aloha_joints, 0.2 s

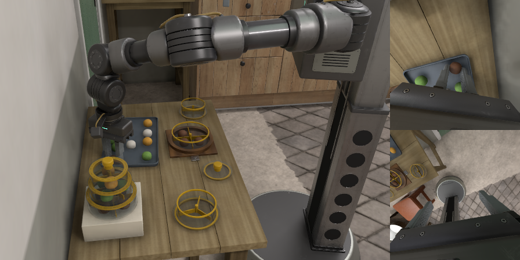R joints 133 28 -92 134 -75 40 -159, 352 -160 333, 0 0 -100, 0 -100 0, 110. L joints 92 27 -119 60 -66 15 17, 635 347 20, 0 0 -100, 94 -33 0, 27. Torso joints 724. Base. Camera 349 1200 687, 6 -83 -55, -100 -9 2
[1.608, 0.478, -2.083, 1.055, -1.147, 0.265, 0.289, 0.24, 2.324, 0.488, -1.602, 2.333, -1.303, 0.697, -2.780, 1.00, 0.724, 0.000, 0.000, 0.000]

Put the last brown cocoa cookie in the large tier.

[1.623, 0.485, -2.078, 1.073, -1.160, 0.264, 0.295, 0.23, 2.324, 0.488, -1.601, 2.333, -1.302, 0.697, -2.779, 1.00, 0.725, 0.000, 0.000, 0.000]
